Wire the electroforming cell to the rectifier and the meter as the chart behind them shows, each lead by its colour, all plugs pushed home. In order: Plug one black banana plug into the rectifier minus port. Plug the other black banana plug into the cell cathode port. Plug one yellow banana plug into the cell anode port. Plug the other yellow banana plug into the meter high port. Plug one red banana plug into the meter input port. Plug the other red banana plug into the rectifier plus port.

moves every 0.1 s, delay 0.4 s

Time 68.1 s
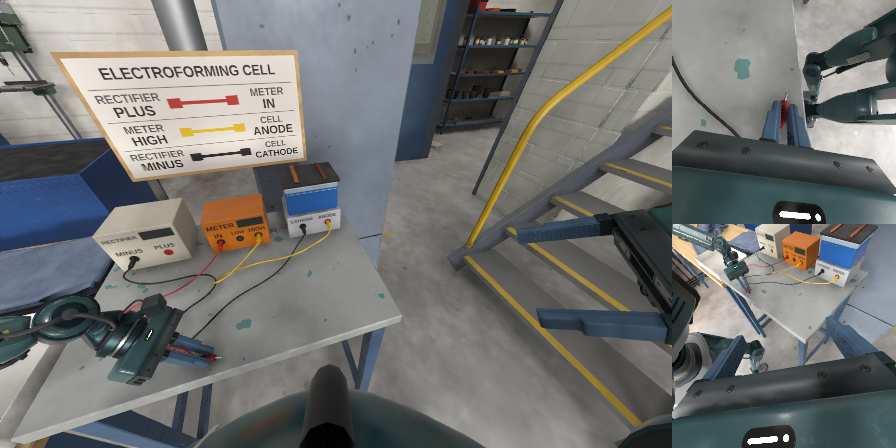C539 R555554291422552536538493592110e619588235 L437621292567574503505500400010e364546235

L486481518500483500500
L485484519501482500500
L484486519501481500500
L484487518500482500500
L484490518500482500500
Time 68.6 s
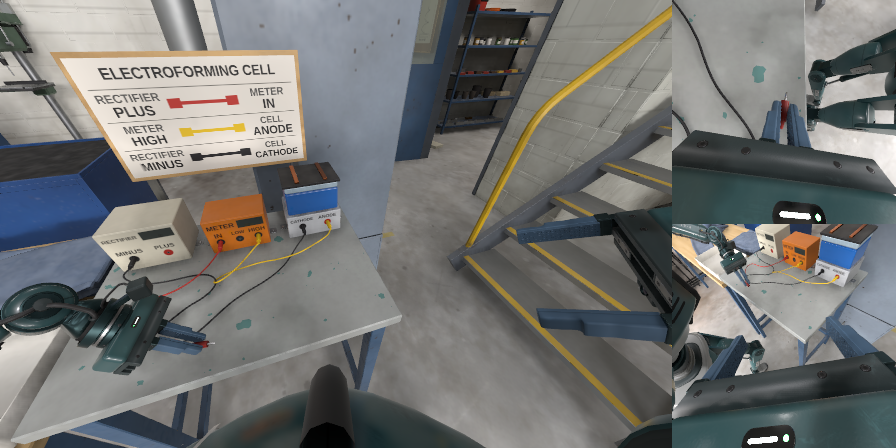C539 R555554291422552536538493592110e619588235 L434611297565575514522500402010e363543228

L485495518501481500500
L485498517501481500500e500501495
L485499516500482500500
L484500517500482500500
L484501517500481500500
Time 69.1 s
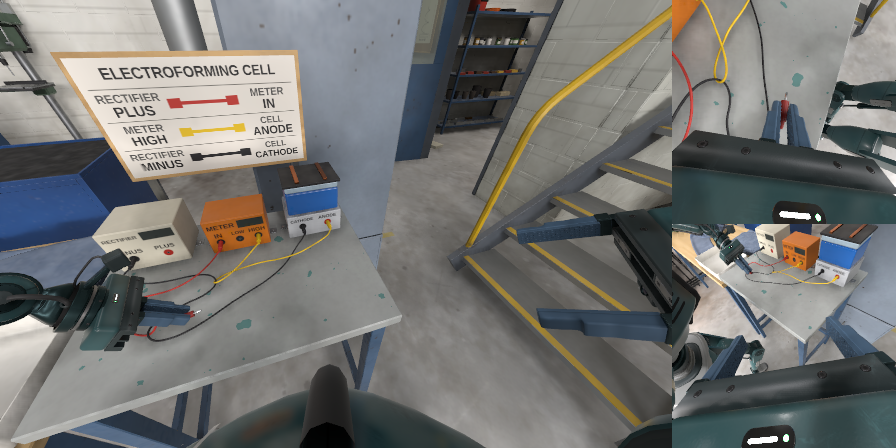C539 R555554291422552536538493592110e619588235 L426605306558575533550500414010e364540224

L484500516500481500500
L484500516500481500500
L484500516501482500500
L484499516501482500500
L483499515500481500500
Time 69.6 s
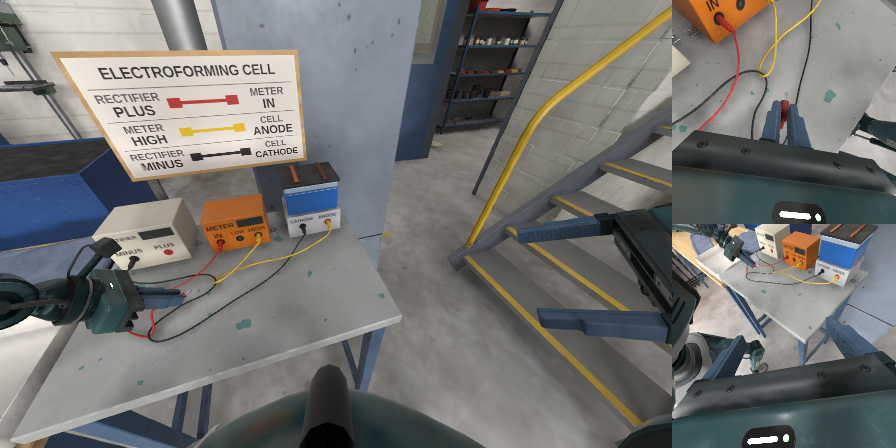C539 R555554291422552536538493592110e619588235 L418605315543574551577500436010e364540223

L483499515500481500500
L483500515500481500500
L483500515500481500500
L483501515500481500500
L483503516501481500500
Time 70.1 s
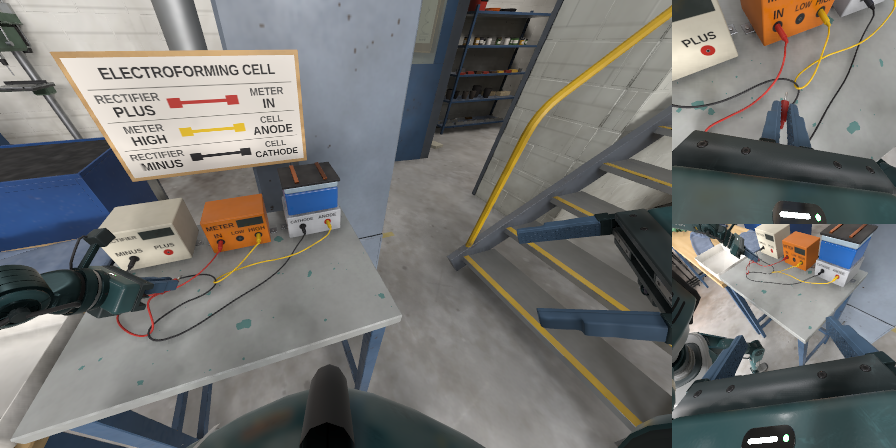C539 R555554291422552536538493592110e619588235 L408604325520574564595500469010e364542227

L481508518501481500500
L479513518500482500500e501505524
L480515519500484500500e502505525
L482513519500486500500e503505524
L487511516500491500500
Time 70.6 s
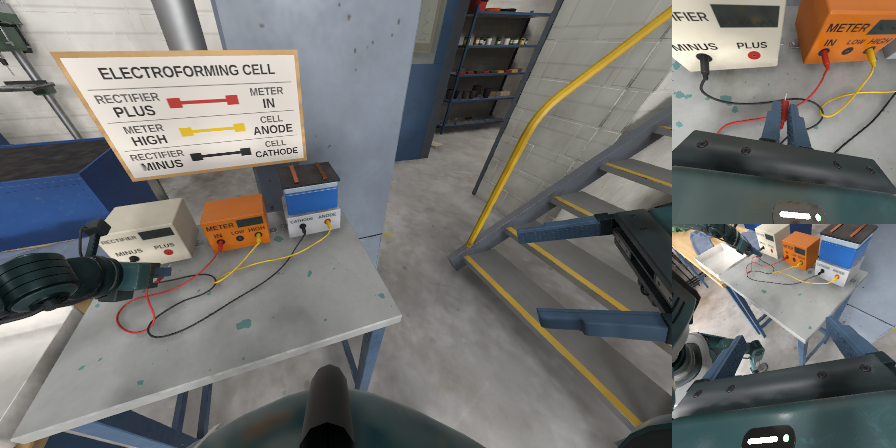C539 R555554291422552536538493592110e619588235 L399605334497574567600500504010e364545236

L492507513500495500500
L496504508
hold
hold
hold
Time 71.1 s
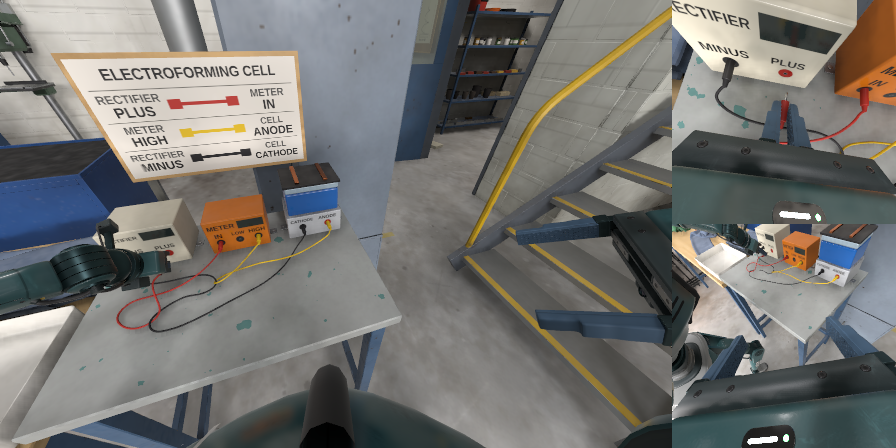C539 R555554291422552536538493592110e619588234 L390612343482574565596500527010e365548246

L498500504500499500500
L496500509500498500500
L496500509
L497500505
L499500502
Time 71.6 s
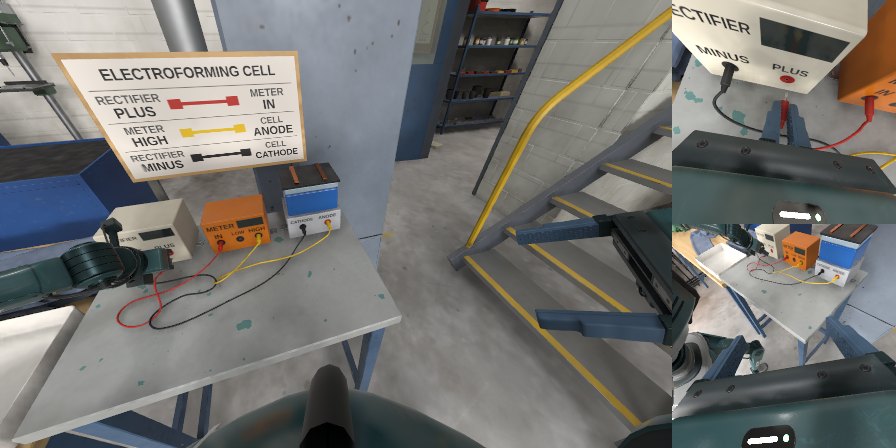C539 R555554291422552536538493592110e619588235 L389613345480574564596500529010e365548248

hold
hold
hold
L499500501
L499501503
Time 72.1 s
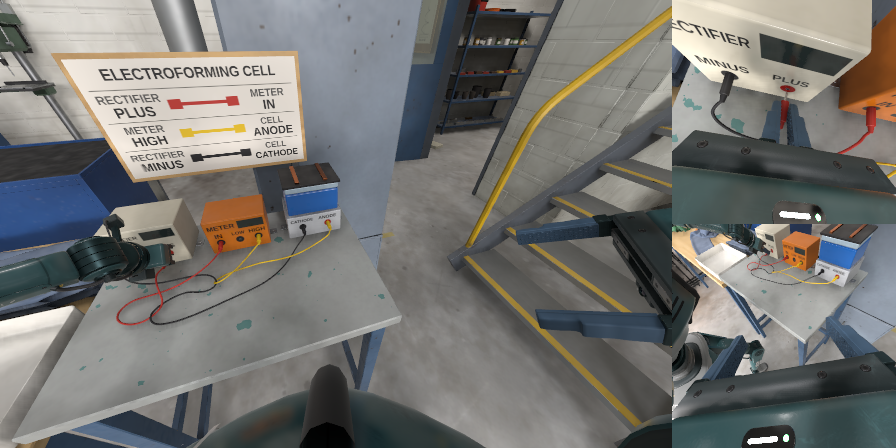C539 R555554291422552536538493592110e619588235 L387614348479574564595500531010e366549250

L499501505
L499500505
L498500505
L497499506
L497500506
L497499507
L496499507
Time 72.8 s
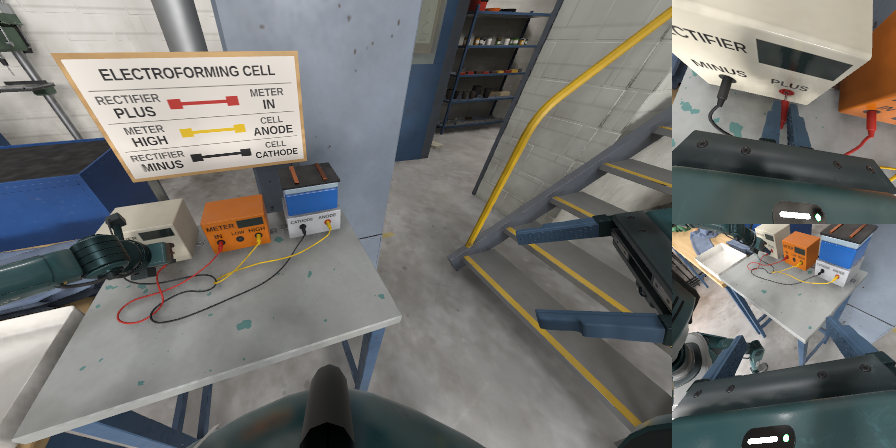C539 R555554291422552536538493592110e619588235 L387614350479574564595500531010e366549251

L496499508
L495499509
L495499511
L495499510
L500501501500500500500
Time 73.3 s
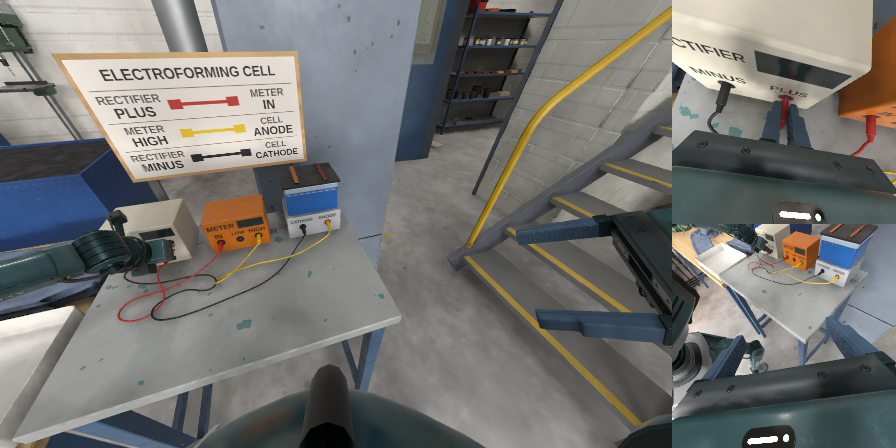C539 R555554291422552536538493592110e618588235 L386614352480575563595500530010e367549253

L499500501501500500500
L499500501
hold
hold
hold
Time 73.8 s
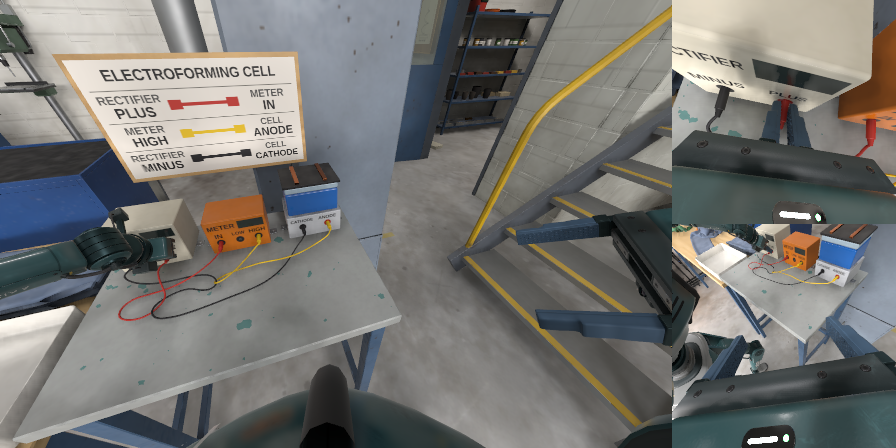C539 R555554291422552536538493592110e619588235 L386614353480575563595500530010e367550254

L499499500501499501500
L499500499
hold
L499500498
hold
hold
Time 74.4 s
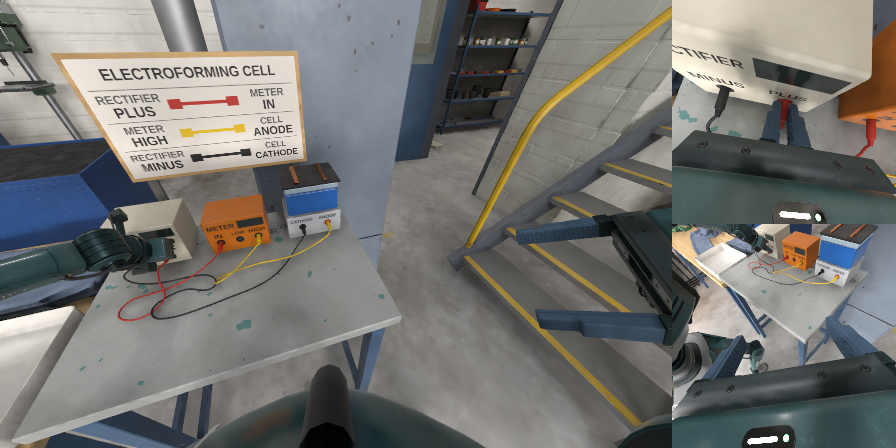C539 R555554291422552536538493592110e619588234 L386614352479574564595500531010e367550253

L500500500500500500500
hold
hold
hold
L500500499500500500518
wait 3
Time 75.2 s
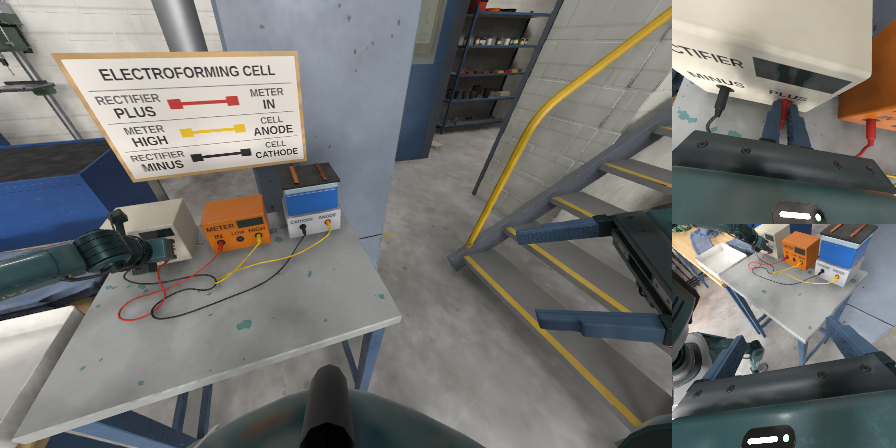C539 R555554291422552536538493592110e619588235 L386614353480574564595500530010e367550253

hold
hold
L500497498
L501492492500499500500
L503485485
L503478478501501501500
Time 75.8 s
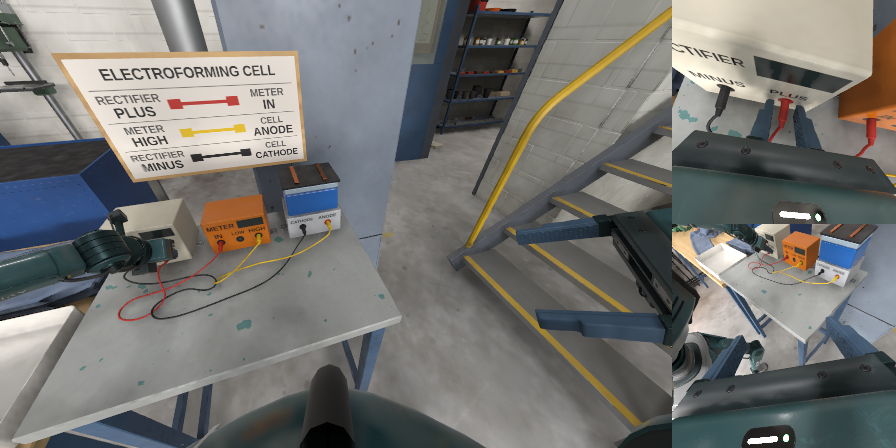C539 R555554291422552536538493592110e619588235 L386614352480574564595500530028e367550253

L502474472501504501500
L499473468502505500500
L496473467502506500500
L495475469502507501500
L496479473502507501500
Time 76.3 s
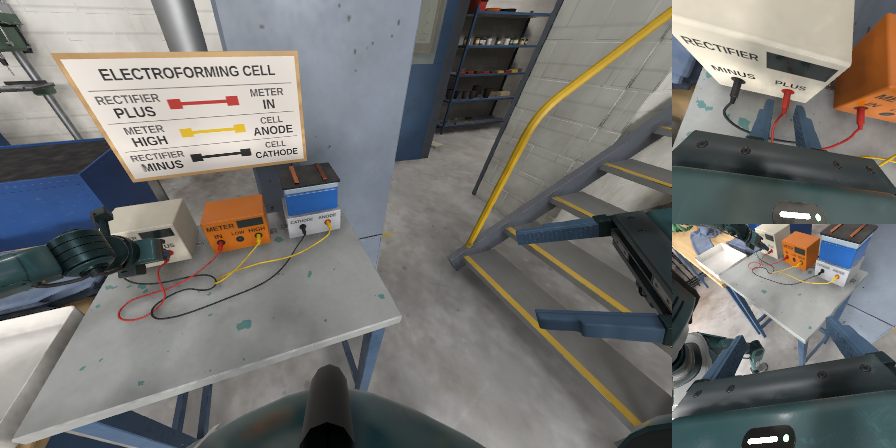C539 R555554291422552536538493592110e619588234 L387606345480573565596500530028e365547247

L497484478501505500500
L497489485501503500500
L499495493
hold
hold
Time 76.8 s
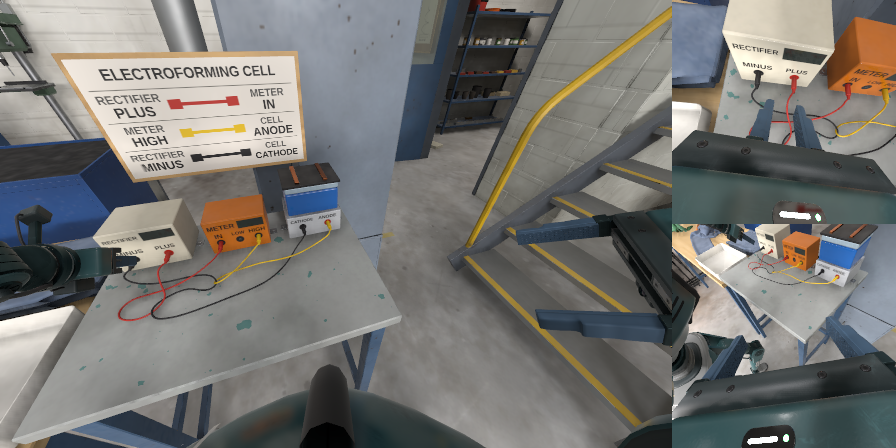C539 R555554291422552536538493592110e619588235 L385592327487571570598500518028e364541221

hold
hold
hold
hold
hold
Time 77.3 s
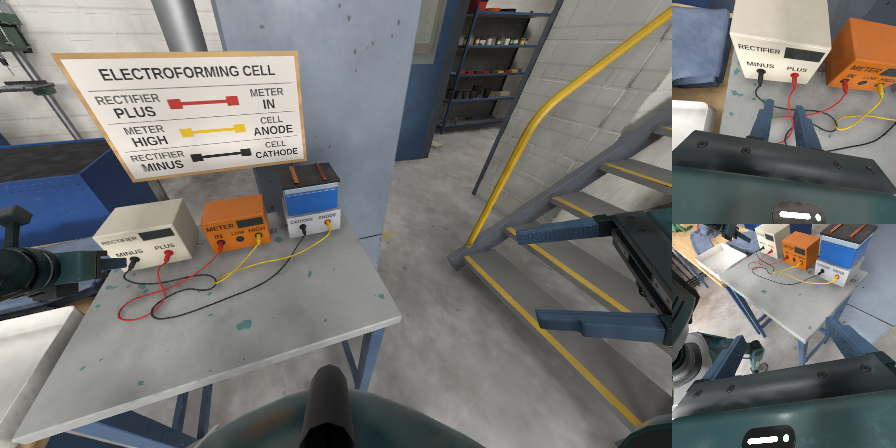C539 R555554291422552536538493592110e619588235 L385591325488570570599500517028e365540218

hold
hold
hold
hold
hold
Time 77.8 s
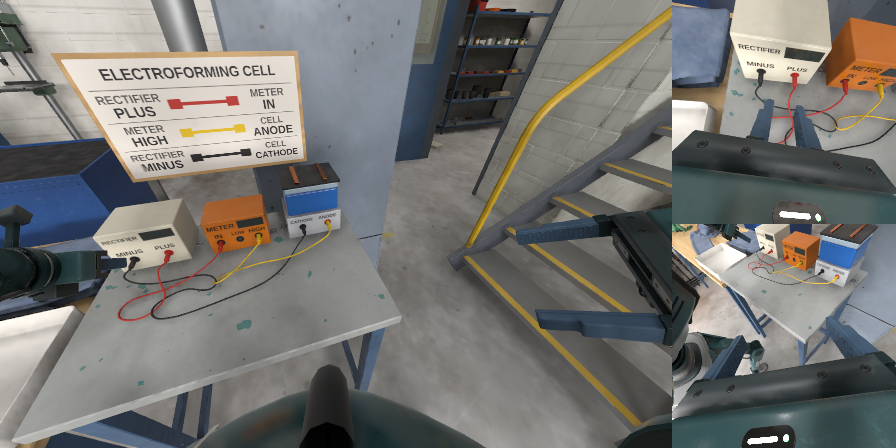C539 R555554291422552536538493592110e619588235 L385591325488570570599500517028e365540218

done
